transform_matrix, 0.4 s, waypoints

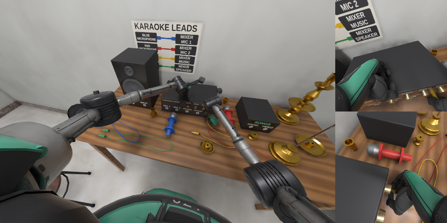R 604 -115 27, 43 37 -83, -10 -89 -44, 0, tips 17 35 106, 19 55 108, 7 46 62, -10 43 56, -22 42 51. L 658 9 121, 8 -38 -92, -98 -19 -1, 13, tips 18 -27 106, 17 -67 108, 6 -43 74, -10 -41 66, -21 -39 60. Base. Head 14 45. Camera 95 20 595, 65 17 -74, 24 -97 -1
right matrix: 0.899 -0.095 0.427 0.604 -0.268 -0.891 0.365 -0.115 0.346 -0.443 -0.827 0.027; gripper: 0.000; thumb: 0.017 0.035 0.106; index: 0.019 0.055 0.108; middle: 0.007 0.046 0.062; ring: -0.010 0.043 0.056; little: -0.022 0.042 0.051
left matrix: 0.166 -0.983 0.082 0.658 -0.905 -0.185 -0.383 0.009 0.391 -0.011 -0.920 0.121; gripper: 0.013; thumb: 0.018 -0.027 0.106; index: 0.017 -0.067 0.108; middle: 0.006 -0.043 0.074; ring: -0.010 -0.041 0.066; little: -0.021 -0.039 0.060
base: 0.000 0.000 0.000
head: 0.244 0.786

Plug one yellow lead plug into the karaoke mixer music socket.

right matrix: 0.900 -0.095 0.425 0.608 -0.267 -0.891 0.367 -0.115 0.344 -0.444 -0.828 0.025; gripper: 0.003; thumb: 0.016 0.032 0.106; index: 0.020 0.056 0.108; ring: -0.010 0.044 0.056
left matrix: 0.172 -0.982 0.075 0.659 -0.908 -0.188 -0.375 0.010 0.383 -0.004 -0.924 0.119; gripper: 0.028; thumb: 0.013 -0.016 0.110; index: 0.016 -0.072 0.110; middle: 0.006 -0.044 0.074; ring: -0.010 -0.040 0.066
